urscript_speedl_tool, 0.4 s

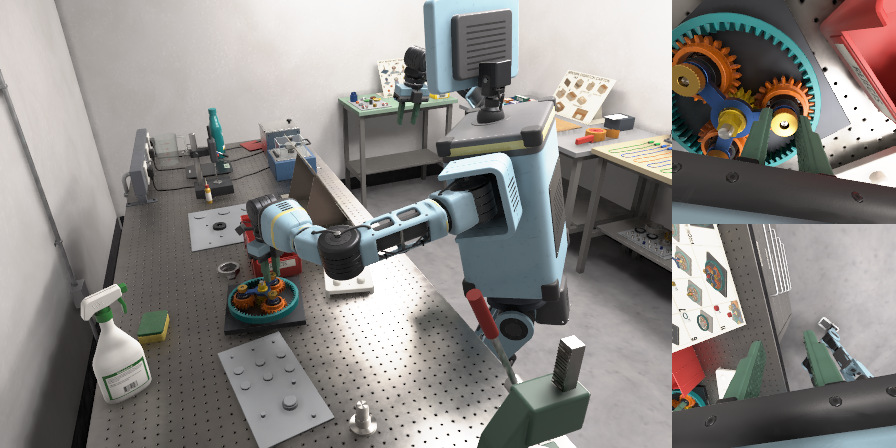R 217 468 1651, -16 98 10, 94 12 32, 41. L -223 758 1171, 0 100 0, 62 0 78, 26. Base. Camera 833, -2 46 89, 100 5 0

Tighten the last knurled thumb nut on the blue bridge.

speedl(in_tool([0.000, 0.000, 0.000, 0.00, 0.00, 0.00]), a=5) # right
rq_move(159) # right
speedl(in_tool([0.004, -0.003, -0.003, 0.02, 0.02, -0.41]), a=5) # left
rq_move(160) # left
set_base([0.000, 0.000, 0.000])
